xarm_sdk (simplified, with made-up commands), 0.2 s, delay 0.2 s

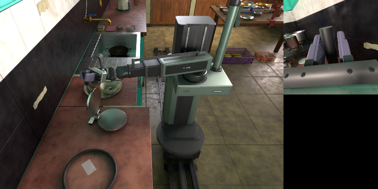R 309 -636 304, 70 -60 39, -64 -77 -3, 27. Base. Camera 1083 -351 840, -76 0 -65, 0 100 0
arm.set_servo_cartesian([309.1, -635.6, 303.8, -4.2, -67.2, 144.4])
arm.set_gripper_position(245)
base.move(0.0, 0.0, 0.0)

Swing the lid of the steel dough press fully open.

arm.set_servo_cartesian([293.7, -698.6, 291.7, -36.8, -65.8, 168.0])
arm.set_gripper_position(244)
